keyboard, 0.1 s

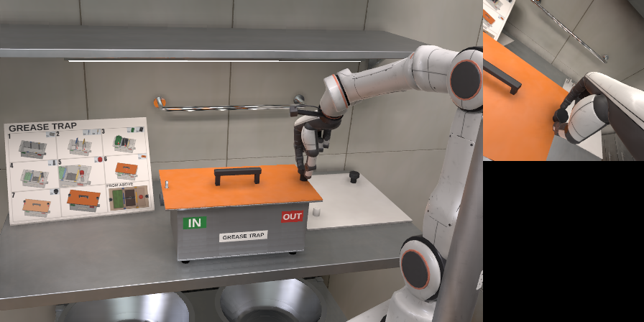R 202 537 1276, 0 100 1, -22 -1 97, 21, tips 20 37 176, 22 94 178, 10 64 99, -14 59 88, -31 57 79. Base. Camera 761, 2 38 92, 100 -5 0

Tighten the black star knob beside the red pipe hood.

> z4 thumb -7 1 -1 index 7 -1 0
